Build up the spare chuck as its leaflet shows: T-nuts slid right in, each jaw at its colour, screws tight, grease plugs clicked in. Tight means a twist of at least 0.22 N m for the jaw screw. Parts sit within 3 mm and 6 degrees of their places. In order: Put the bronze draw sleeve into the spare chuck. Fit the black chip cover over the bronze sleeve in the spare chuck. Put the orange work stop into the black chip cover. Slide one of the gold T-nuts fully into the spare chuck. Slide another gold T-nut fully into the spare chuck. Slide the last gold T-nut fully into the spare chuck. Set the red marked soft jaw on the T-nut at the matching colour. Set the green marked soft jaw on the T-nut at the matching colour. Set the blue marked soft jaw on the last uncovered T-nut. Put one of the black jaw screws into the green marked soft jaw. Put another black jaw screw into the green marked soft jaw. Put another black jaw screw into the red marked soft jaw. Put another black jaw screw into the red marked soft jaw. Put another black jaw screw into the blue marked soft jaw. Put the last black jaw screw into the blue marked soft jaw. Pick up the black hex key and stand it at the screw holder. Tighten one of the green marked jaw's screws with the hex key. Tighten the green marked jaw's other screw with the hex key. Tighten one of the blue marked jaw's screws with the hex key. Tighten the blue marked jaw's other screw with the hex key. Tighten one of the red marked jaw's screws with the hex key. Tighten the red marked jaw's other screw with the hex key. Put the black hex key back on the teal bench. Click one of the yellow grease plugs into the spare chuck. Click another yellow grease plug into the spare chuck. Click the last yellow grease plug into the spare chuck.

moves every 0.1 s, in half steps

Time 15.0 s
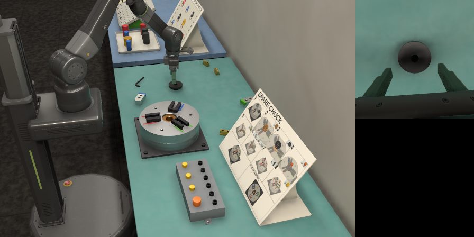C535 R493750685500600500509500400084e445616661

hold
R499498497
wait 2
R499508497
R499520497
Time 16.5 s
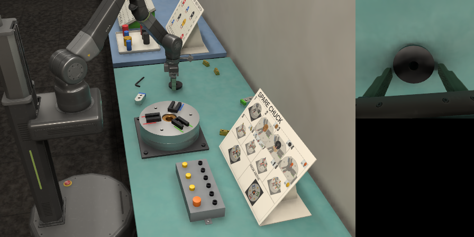C535 R493759685500600500509500400084e448622664

hold
hold
hold
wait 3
R499482497
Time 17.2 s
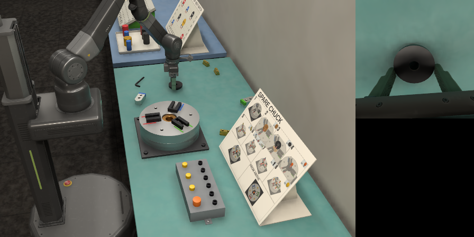C535 R493759685500600500509500400071e448622664

R498462487500498500500
R497448453
R495444418500498500500
R495444393500498500500
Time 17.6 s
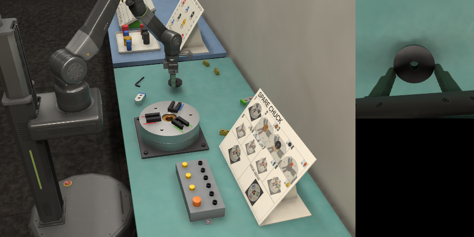C535 R493750676500600500511500401071e446614656

R493448382500496500500
R492452377499496502500
R494452378497496501500
R494452378498496499500
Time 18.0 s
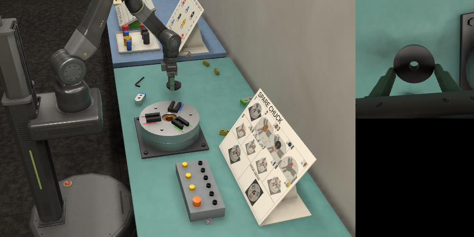C535 R491739650500600500513500401071e442603639

R493452375498496499500
R493452375498496499500
R494452378498496499500
R494452378498496499500
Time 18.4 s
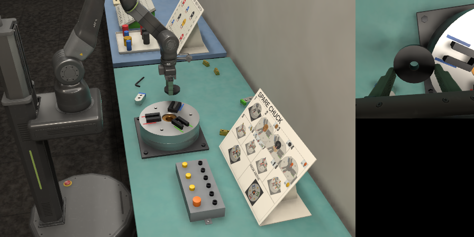C535 R490729624500600500516500401071e437595622

R492454377500496500500
R492454377500496500500
R493460380497496501500
R494490397
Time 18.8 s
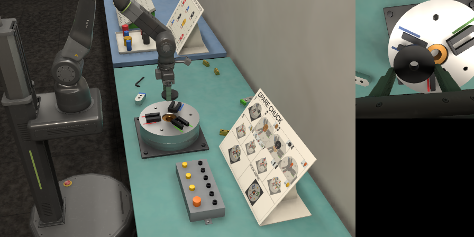C535 R488720598500600501519501402071e430590609

R497522419498498499500
R499540453498498499500
R499538483
R499522497
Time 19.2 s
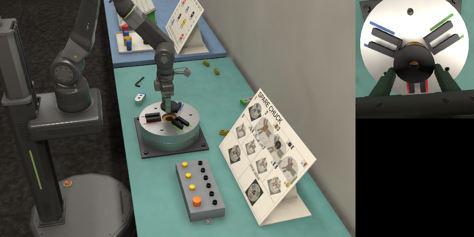C535 R488727586500600500521500402071e436593604

hold
hold
hold
hold
R499500502
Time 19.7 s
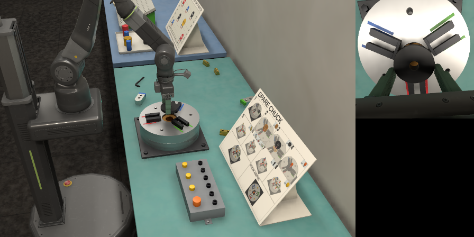C535 R488727586500600500521500402071e437593604

R499500504
hold
hold
hold
R498512499
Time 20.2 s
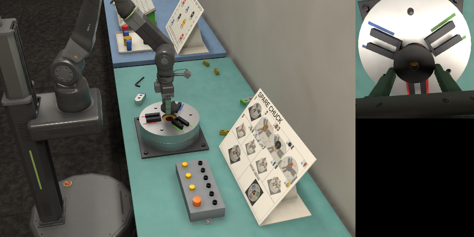C535 R488728586500600500521500402071e437594604

R498526499
R498532499
R498532499
R496526501
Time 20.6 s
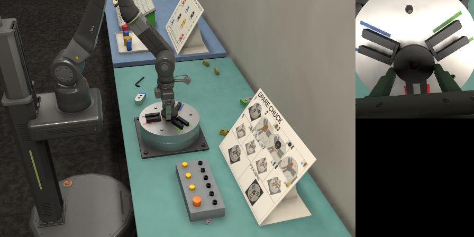C535 R488735586500600500521500402071e443597604

R496522501
R497516501501500498500
R498512499
R498506499
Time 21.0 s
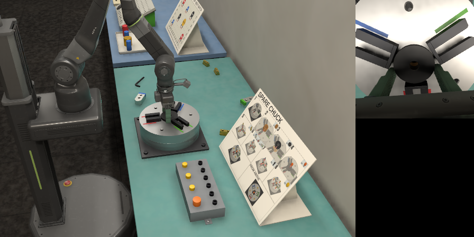C535 R488739586501600500521500402071e446599604

hold
hold
R498500499500500500510
R498500499500500500507
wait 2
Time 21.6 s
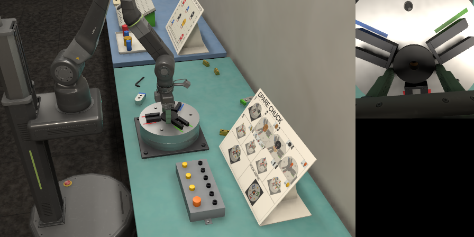C535 R488739586501600500520500402078e446599604

R499500502
hold
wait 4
R498490499
R498474499
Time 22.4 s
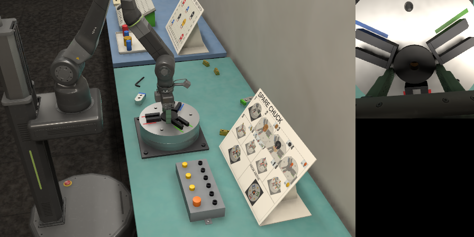C535 R488738586500600500520500402078e446599604

R501460490
R506452470
R514460439500502500462
R522482406
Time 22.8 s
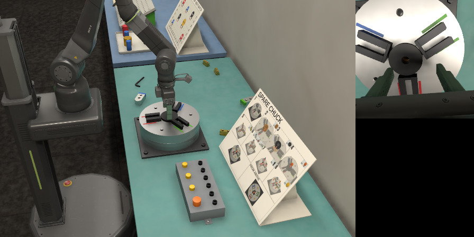C535 R490729579501600500520500402078e440595600

R529498387500504500500
R531504380
R531504380497504501500
R529502379497504501500
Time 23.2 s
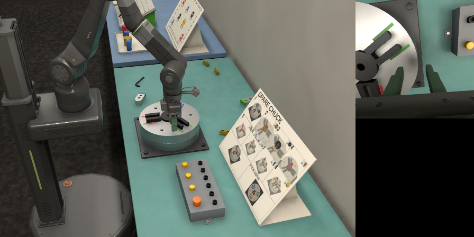C535 R497730554500600501517501402040e446601587

R529502379498504499500
R531502382
R531502382498504499500
R531502382
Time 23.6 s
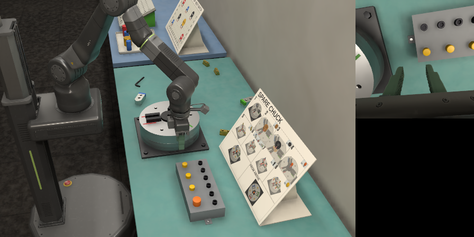C535 R503730528500600500515500401040e452609572

R531502382498504499500
R531502382
R529502381500504500500
R529502381500504500500
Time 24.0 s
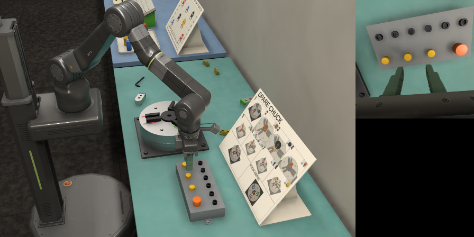C535 R510731501500600501512501401040e457622558

R529504387498504499500
R527510397
R519518424498502499500
R509528461
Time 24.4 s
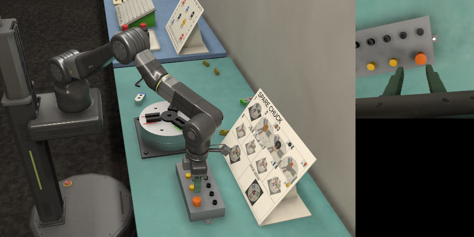C535 R516734479499600501510501401040e461639545

R502524488
hold
R497500501
hold
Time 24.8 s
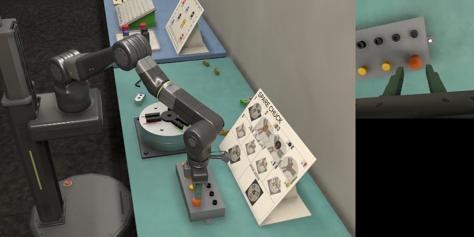C535 R516737477500600500510500400040e462642544

hold
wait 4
R497510501
R497526501
R497538501
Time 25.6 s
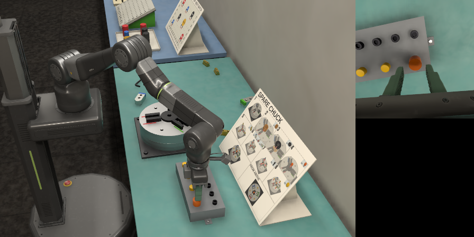C535 R516740477500600500510500400040e463643543

R497540501
R498534499
R497526501
R497514501
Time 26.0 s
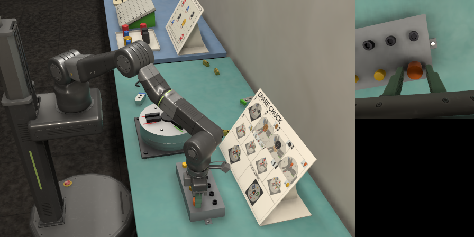C535 R516748477500600500510500400040e464648542

hold
hold
R497496501501500498475
hold
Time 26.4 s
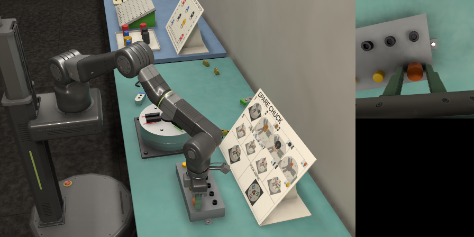C535 R516749477500600500510500401040e464648542

hold
hold
hold
hold
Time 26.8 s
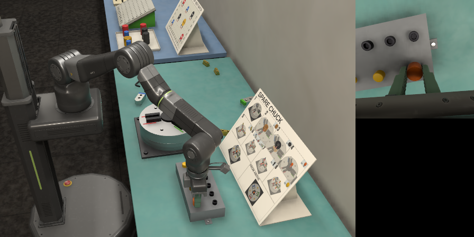C535 R516749477500600500510500400027e464648542

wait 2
R497482501
R497462501
R497432503
R494410511
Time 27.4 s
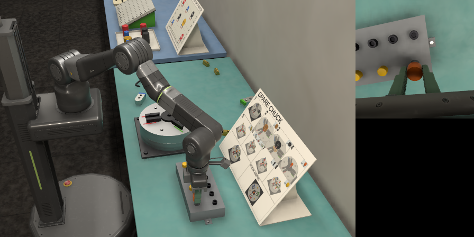C535 R516742477500600500510500400027e463644543

R491404535
R483420566
R478448594
R471474613
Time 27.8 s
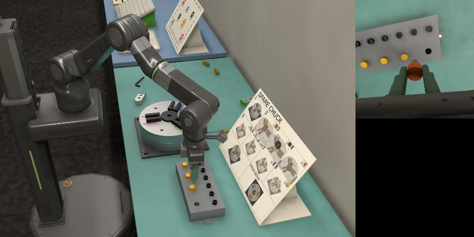C535 R513725490501600500510500400027e457626553

R469486618
R469488618
R469490620
R471490621
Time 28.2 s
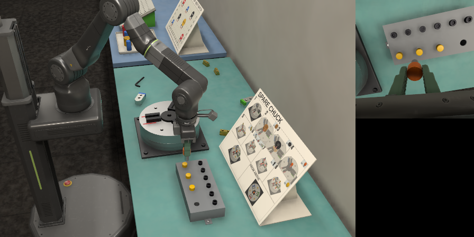C535 R507723516501600500510500400027e451611568

R471488619
R469488618
R469490618
R469490618
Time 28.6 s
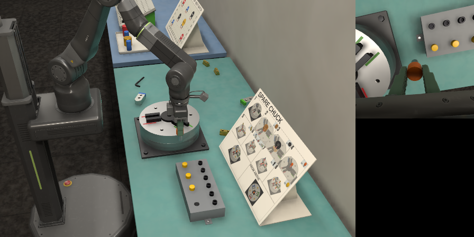C535 R501722541501600500510500400027e445601582

R471490619
R469488620
R469490620
R470490616
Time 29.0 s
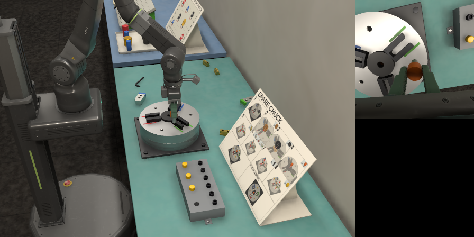C535 R495720567501600500510500400027e437594596

R473496607
R478504592
R486518556
R494526525
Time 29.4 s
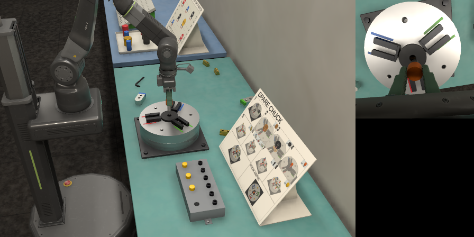C535 R491721586501600500510500401027e433592604

R498520506
hold
hold
hold
hold
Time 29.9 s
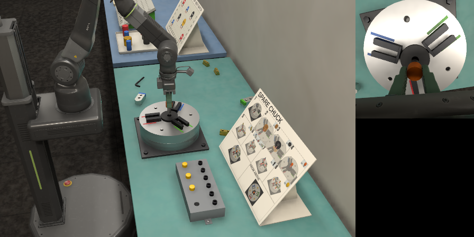C535 R491724587500600500510500400027e436593604

hold
hold
R498500499
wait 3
R497508501
